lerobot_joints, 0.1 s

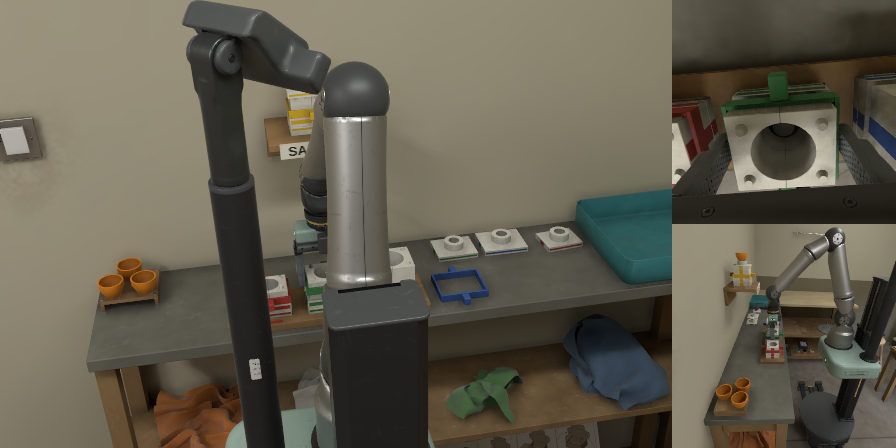R joints 20 14 22 125 -8 42 7, 431 2 73, 0 0 -100, 1 -100 0, 89. Torso joints 475. Base. Camera -904 127 936, 87 -10 -49, -14 -99 -6
{"j1.pos": 20.0, "j2.pos": 13.8, "j3.pos": 22.5, "j4.pos": 125.1, "j5.pos": -7.6, "j6.pos": 42.3, "j7.pos": 7.2, "grip.pos": 81, "t1.pos": 475.4, "forward.pos": 0.0, "left.pos": 0.0, "turn_left.pos": 0.0}

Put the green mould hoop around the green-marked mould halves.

{"j1.pos": 19.4, "j2.pos": 15.4, "j3.pos": 21.9, "j4.pos": 125.8, "j5.pos": -8.7, "j6.pos": 40.0, "j7.pos": 8.0, "grip.pos": 72, "t1.pos": 475.5, "forward.pos": 0.0, "left.pos": 0.1, "turn_left.pos": 0.0}
